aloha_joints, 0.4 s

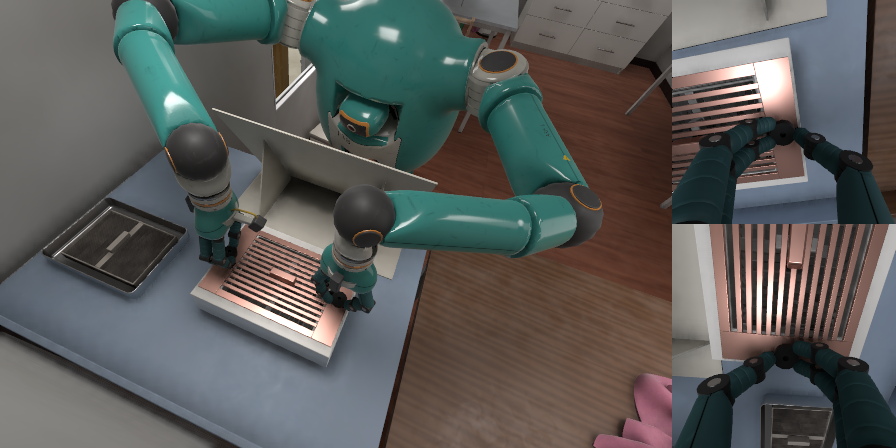R joints 121 48 -92 84 -76 80 -132, 560 -88 95, -1 -1 -100, 98 20 -1, 18, tips 0 -18 145, 12 17 146, -12 17 146. L joints 99 54 -61 92 -93 96 141, 547 139 94, 0 -1 -100, 15 99 -1, 18, tips 0 19 145, 12 -17 146, -12 -16 147. Torso joints 393. Base. Camera 779 188 606, -58 -20 -79, -44 89 10
[1.735, 0.936, -1.059, 1.606, -1.626, 1.684, 2.462, 0.14, 0.000, 0.019, 0.145, 0.012, -0.017, 0.146, -0.012, -0.016, 0.147, 2.113, 0.843, -1.599, 1.466, -1.332, 1.390, -2.307, 0.14, 0.000, -0.018, 0.145, 0.012, 0.017, 0.146, -0.012, 0.017, 0.146, 0.393, 0.000, 0.000, 0.000]

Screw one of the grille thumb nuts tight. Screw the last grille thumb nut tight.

[1.746, 0.938, -1.067, 1.602, -1.621, 1.678, 1.603, 0.02, 0.000, 0.006, 0.141, 0.012, -0.008, 0.143, -0.012, -0.006, 0.143, 2.165, 0.838, -1.676, 1.467, -1.288, 1.347, -1.480, 0.02, 0.000, -0.007, 0.141, 0.012, 0.009, 0.144, -0.012, 0.009, 0.144, 0.392, 0.000, 0.000, 0.000]
